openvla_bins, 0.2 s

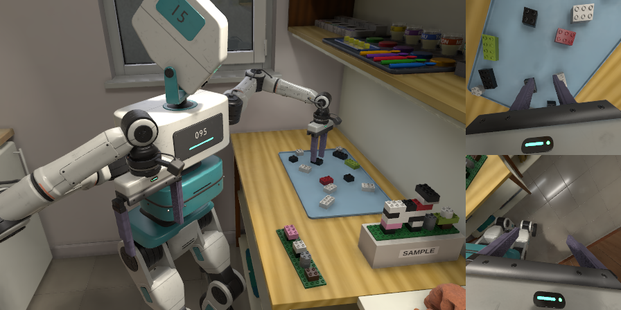R -176 178 793, 2 89 45, -64 36 -68, 128. L 374 7 1542, 2 89 45, -72 32 -61, 50. Base. Camera 775, -2 -89 -45

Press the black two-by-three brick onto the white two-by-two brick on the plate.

128 128 128 128 128 128 255 138 121 154 128 123 124 100 128 128 128
